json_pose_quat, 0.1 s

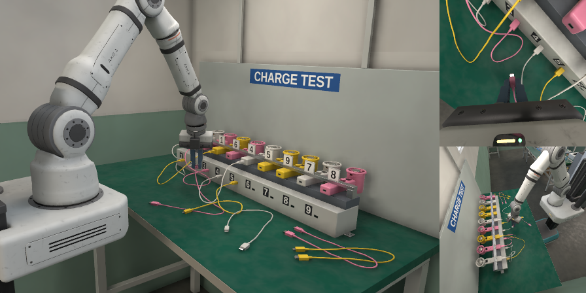R 565 81 104, 13 10 -99, 62 -79 0, 11. Base. Camera -308 -822 472, 72 66 -23, 68 -73 2
{"arm": {"position": [0.565, 0.081, 0.104], "rotation": [0.026, -0.942, -0.326, -0.080], "gripper": 0.011}, "base": [0.000, 0.000, 0.000]}

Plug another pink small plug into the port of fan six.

{"arm": {"position": [0.599, 0.076, 0.111], "rotation": [0.018, -0.978, -0.191, -0.081], "gripper": 0.000}}
